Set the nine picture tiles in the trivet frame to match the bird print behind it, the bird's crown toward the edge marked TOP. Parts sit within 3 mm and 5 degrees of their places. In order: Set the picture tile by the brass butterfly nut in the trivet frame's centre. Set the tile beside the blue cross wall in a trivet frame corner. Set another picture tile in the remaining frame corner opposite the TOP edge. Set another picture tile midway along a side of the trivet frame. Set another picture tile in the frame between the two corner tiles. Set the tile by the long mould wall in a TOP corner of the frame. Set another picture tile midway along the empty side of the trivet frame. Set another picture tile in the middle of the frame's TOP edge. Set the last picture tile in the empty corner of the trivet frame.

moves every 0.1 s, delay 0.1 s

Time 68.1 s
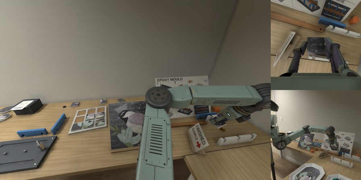C528 R612601349507589545594478528055e521558328

R496441496510516480500
R496442495512516481500e455501499
R496443493512515482500
R496453487511511485500
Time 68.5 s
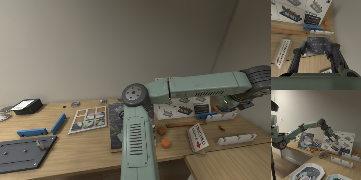C528 R610575347542574552587450500055e501555327

R496465482509508489500
R497481479506506493500
R497494482503503496500
R499500489
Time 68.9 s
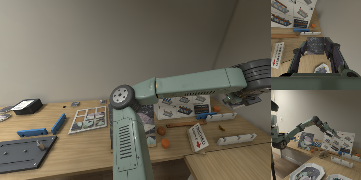C528 R609563339558561554578439485055e491555326

hold
R500501500500500500500
hold
hold
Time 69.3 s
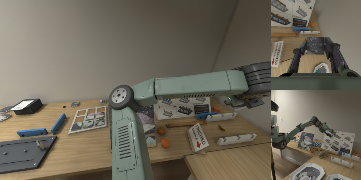C528 R608563337559560554577438484055e490556326

hold
B500503503
B501507507
B502512512
B503517517
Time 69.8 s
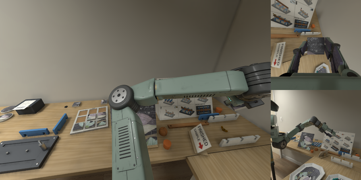C528 R608563338559560555577438484055e491556326

R500500500 B504522522
B504526527
B505530532
B505534535
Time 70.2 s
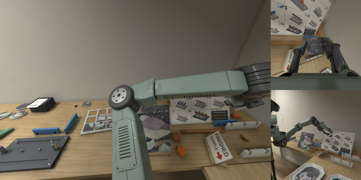C528 R608563338559560555577438484055e490556326

B506537538
B506539540
B506542544
B506544545
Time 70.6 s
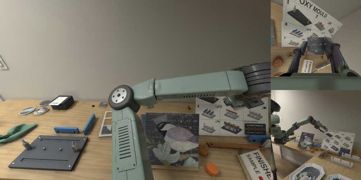C528 R608563337559560554577438484055e493556325

B506545546
B506545546
B506545547
B507544546
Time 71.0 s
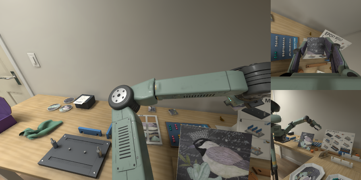C528 R608563337559560554577438484055e494556325

B507544545
B506541542
B505539540
B505536537
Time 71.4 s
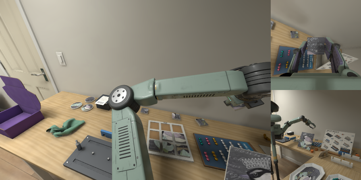C528 R608563337559560554577438484055e493556325

B505533534
B505530531
B504526526
B504521522
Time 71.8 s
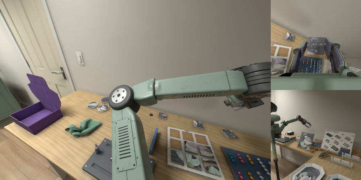C528 R608563337559560554577438484055e492556325

B503516517
B502511512
B501506506
hold
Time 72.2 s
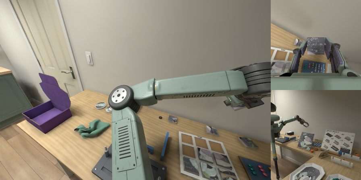C528 R608563337559560554577438484055e491556326

hold
R499503496500500501500
R497506491500501502500
R496512485500501505500
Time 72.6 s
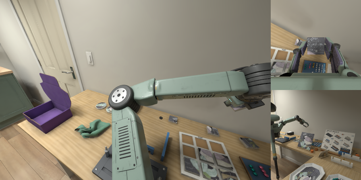C528 R608564336558560554578439484055e490556326

R496520482500502509500
R497533484499503514500
R498544489498504518500
R499554493498506522500e523509507
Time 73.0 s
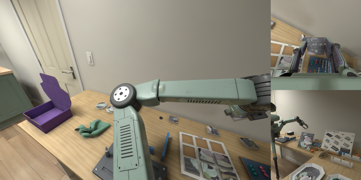C528 R607575330550569552585451482055e492554326

R501556495498508524500e530519511
R502558497496508525500e532519510
R502557499496508524500
R501553499496507520500
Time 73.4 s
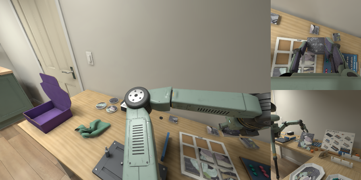C528 R607599328529585545595482473055e503559329

R501544500497505514500
R500536500498504509500
R500528500499503505500
R500517500
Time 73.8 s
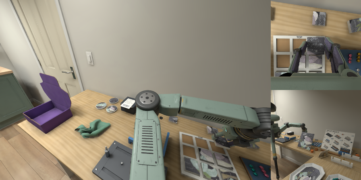C528 R607617328515590540594499466055e512564330

R500510500
R500506500
R500503500
hold
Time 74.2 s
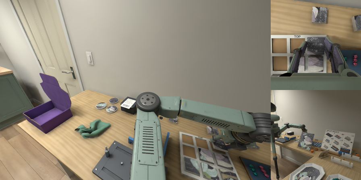C528 R607621328515591540594500465055e512566331

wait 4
R500499500
hold
R500499500
hold
hold
R500503500500499501500
R500506500
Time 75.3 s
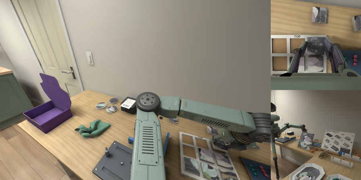C528 R607621328515591540594500466055e512566331

R500507500
R500507499
R500507499
R500507500
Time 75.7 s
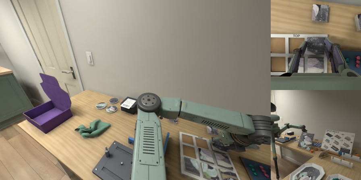C528 R607624328514591540594501466055e513567331

R500505500
R500504500
hold
hold
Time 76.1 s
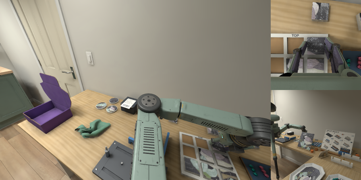C528 R608626328514591540594500466055e513568332

R500502500500500500511
hold
R500501500
R500499500500500501500
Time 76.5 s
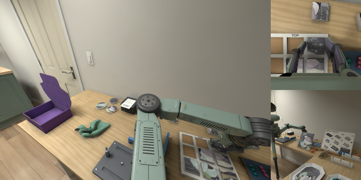C528 R607626328514591540594500466065e513568332

R500493500
R500486500500500500510
R501475500500500499500
R505467500501499497500
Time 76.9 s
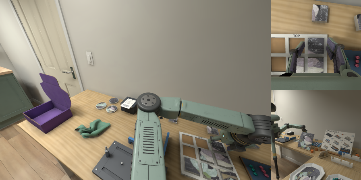C528 R607620328514591540594500466076e512566331

R519463502503498490500
R535464504504498483500
R553473506503496480500
R565485508500494483500
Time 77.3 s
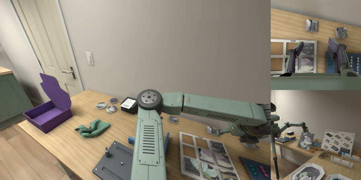C528 R621606330531584544594482470076e517563330

R571500509498492493500
R570510509496490503500
R561521507495489513500
R544528505496490518500
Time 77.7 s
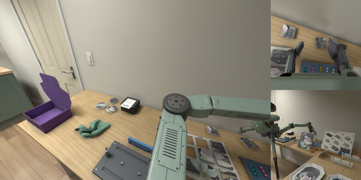C528 R646608333526586543596480482076e537564325

R526530502498493516500
R513528501499495511500
R505521502500497505500
R502514501
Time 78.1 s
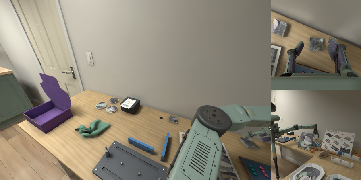C528 R656619334504591541600500492076e563569312

R501507500501499500500
hold
hold
hold
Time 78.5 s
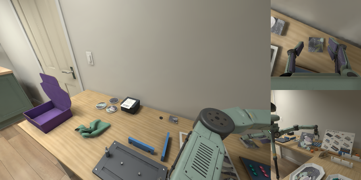C528 R657622334503591542600500493076e565571311

R500504501500503500500
R501509501500505500500
R500512501
R500511500
